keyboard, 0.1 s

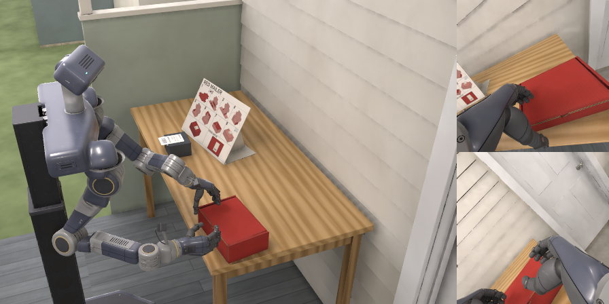R -67 1120 1322, 37 8 92, 93 0 -38, 41, tips 15 19 125, 21 74 126, 4 75 125, -12 75 122, -27 77 109. L -78 1171 1505, 7 99 -11, -79 -1 -61, 84, tips 15 3 125, 21 -97 125, 4 -94 126, -13 -98 121, -28 -98 106. Base. Camera 2085, 0 52 85, 100 0 0

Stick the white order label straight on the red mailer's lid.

L> r9 w1
